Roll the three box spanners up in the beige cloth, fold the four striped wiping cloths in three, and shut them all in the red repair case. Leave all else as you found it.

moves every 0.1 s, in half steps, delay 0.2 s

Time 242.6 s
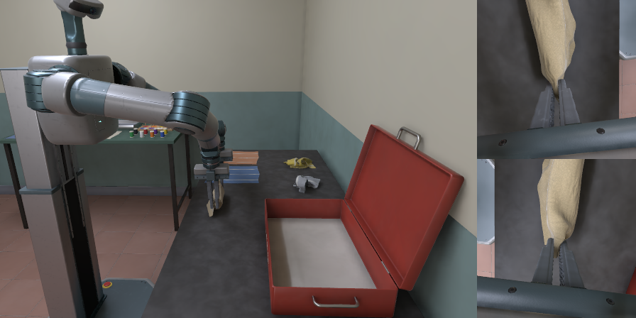C519 R475647540505600503600495496010e464539463 L477647589505600496400505504008e435581667

R525448498500500493500 L525446498499500491500
R527446496499500491500 L528446498499500491500
R532440498499500491500 L532440498500500490500
R541434496499500488500 L539436497500500490500
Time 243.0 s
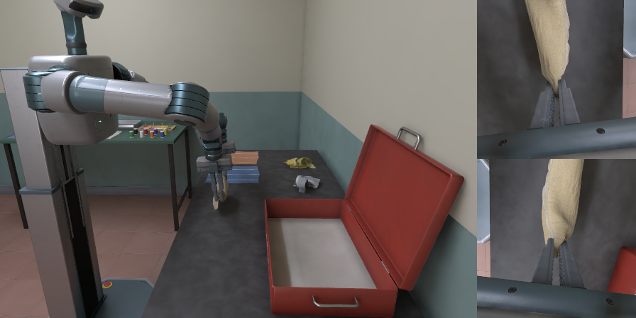C519 R479638540510599503599491496010e464533462 L482638589509599496401510504008e438577667

R545430496499500488500e501450497 L544430497499500488500e519480492
R547430495499500488500e498450497 L545430496499500488500e524466493
R547430495499500488500e499452498 L545428496499498488500e527462494
R544432497499500488500 L544432497499498488500
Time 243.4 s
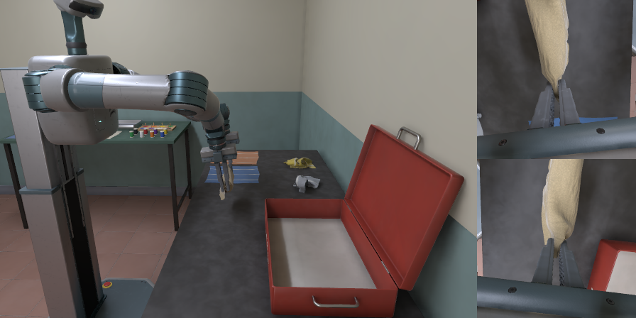C519 R487627539516599503599484496010e464525461 L489627588515599496401516504008e441573666

R531452496 L529452497499500491500
L515472497
L503490498501500497500
R497496499
